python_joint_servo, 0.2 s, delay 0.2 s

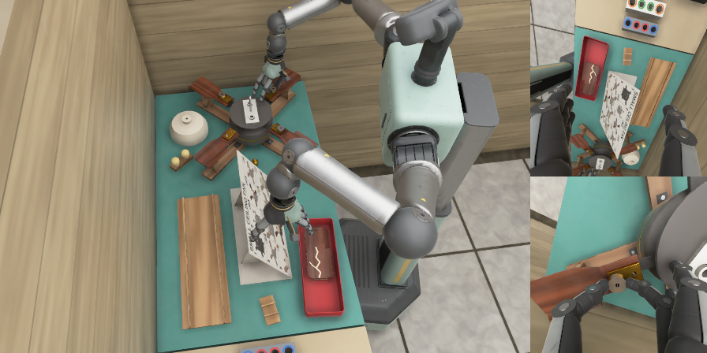R joints 81 68 -98 97 -71 -5 75, 490 -425 148, 5 4 -100, 73 68 6, 21, tips 0 -22 144, 23 78 145, 0 17 145, -23 78 145. L joints 163 59 -147 121 -85 32 -24, 408 381 442, 0 0 -100, 94 35 0, 126, tips 0 76 145, 23 -74 147, 0 -74 147, -23 -74 147. Torso joints 852. Base. Camera 393 962 1565, 5 -55 -83, -100 -9 0
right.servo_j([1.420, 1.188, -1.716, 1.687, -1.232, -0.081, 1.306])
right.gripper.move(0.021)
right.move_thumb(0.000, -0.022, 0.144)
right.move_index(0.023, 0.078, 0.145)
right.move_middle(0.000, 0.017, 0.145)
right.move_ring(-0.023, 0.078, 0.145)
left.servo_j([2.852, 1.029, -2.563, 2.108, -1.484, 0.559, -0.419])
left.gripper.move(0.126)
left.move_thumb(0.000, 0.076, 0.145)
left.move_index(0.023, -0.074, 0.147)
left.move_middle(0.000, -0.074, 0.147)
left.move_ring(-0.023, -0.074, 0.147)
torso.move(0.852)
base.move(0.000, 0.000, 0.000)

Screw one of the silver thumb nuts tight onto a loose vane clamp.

right.servo_j([1.365, 1.177, -1.648, 1.717, -1.273, -0.172, 2.279])
right.gripper.move(0.007)
right.move_thumb(0.000, -0.008, 0.139)
right.move_middle(0.000, -0.004, 0.136)
left.servo_j([2.850, 1.031, -2.565, 2.109, -1.483, 0.557, -0.420])
torso.move(0.853)
